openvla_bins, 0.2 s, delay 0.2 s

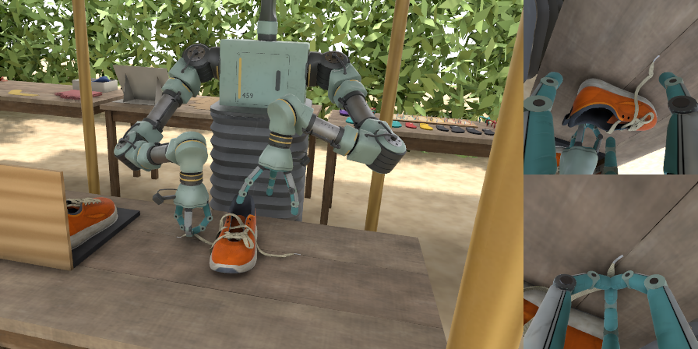R -191 161 1160, -5 95 32, 4 -32 95, 0, tips 0 -7 134, 6 4 135, -7 4 134. L 17 68 1136, -19 95 25, 82 29 -50, 142, tips 0 82 146, 71 -41 147, -70 -41 147. Base. Camera 535, 5 -95 -32

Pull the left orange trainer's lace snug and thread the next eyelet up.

122 102 100 125 157 138 0 128 128 128 128 128 128 128 128 128 128 128 128 128 128 128 255 128 128 128 128 128 128 128 128 128 128 128 128
